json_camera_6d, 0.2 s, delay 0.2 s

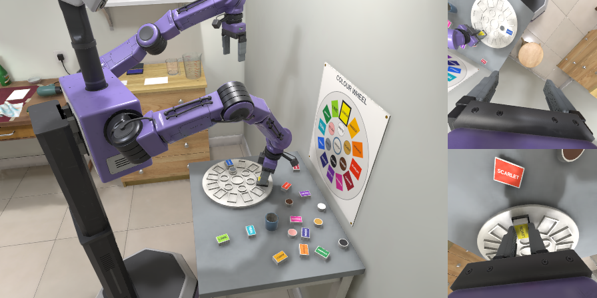R 162 119 1222, -18 77 61, -21 58 -79, 27. L 40 -376 1193, 3 81 59, -55 -48 69, 94. Base. Camera 864, -3 -81 -59
{"right": {"position": [0.162, 0.119, 1.222], "rotation": [0.961, 0.273, -0.053, -0.207, 0.578, -0.789], "gripper": 0.027}, "left": {"position": [0.040, -0.376, 1.193], "rotation": [-0.836, 0.341, -0.431, -0.549, -0.478, 0.686], "gripper": 0.094}, "base": [0.000, 0.000, 0.000]}

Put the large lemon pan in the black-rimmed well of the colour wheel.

{"right": {"position": [0.162, 0.124, 1.227], "rotation": [0.959, 0.277, -0.059, -0.216, 0.578, -0.787], "gripper": 0.038}, "left": {"position": [0.040, -0.376, 1.193], "rotation": [-0.836, 0.341, -0.431, -0.549, -0.478, 0.686], "gripper": 0.094}, "base": [0.000, 0.000, 0.000]}
